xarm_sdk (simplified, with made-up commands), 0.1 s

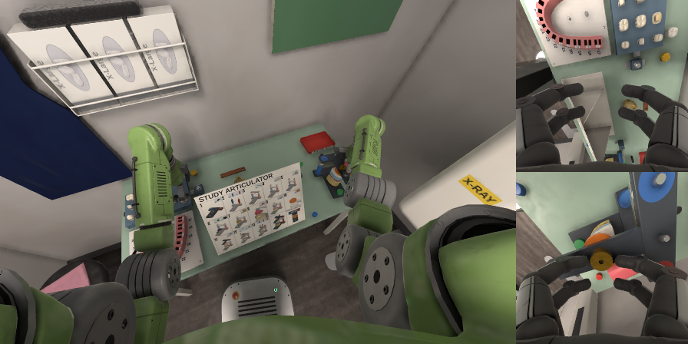R 557 -482 943, -2 -6 -100, 97 -23 -1, 34, tips 19 -25 130, 18 25 131, -18 24 130, -18 -24 131. L 463 219 1066, 0 0 -100, 100 4 0, 49, tips 18 32 130, 18 -32 131, -18 -32 130, -18 32 131. Base. Head -7 56. Camera 105 -10 1662, 56 -7 -83, -12 -99 0
right.set_servo_cartesian([556.8, -481.7, 942.8, -179.6, 3.9, 76.6])
right.set_gripper_position(228)
right.move_thumb(18.8, -24.9, 130.5)
right.move_index(18.4, 24.9, 130.5)
right.move_middle(-18.4, 24.2, 130.5)
right.move_ring(-18.4, -24.1, 130.5)
left.set_servo_cartesian([463.4, 218.6, 1065.6, -180.0, -0.2, 92.4])
left.set_gripper_position(327)
left.move_thumb(18.2, 32.4, 130.2)
left.move_index(18.4, -32.1, 130.6)
left.move_middle(-18.4, -31.8, 130.4)
left.move_ring(-18.4, 32.0, 130.5)
base.move(0.0, 0.0, 0.0)
head.move(-6.9, 55.7)

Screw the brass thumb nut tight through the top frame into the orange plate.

right.set_servo_cartesian([566.0, -481.2, 942.4, -180.0, 3.9, 105.5])
right.set_gripper_position(224)
right.move_thumb(18.8, -25.2, 130.7)
right.move_index(18.4, 25.0, 130.9)
right.move_middle(-18.4, 24.0, 130.5)
right.move_ring(-18.4, -24.0, 130.5)
left.set_servo_cartesian([463.4, 218.7, 1065.5, -180.1, -0.2, 92.4])
left.move_index(18.4, -32.2, 130.5)
left.move_middle(-18.4, -31.8, 130.3)
left.move_ring(-18.4, 31.7, 130.4)
base.move(0.1, 0.0, 0.0)
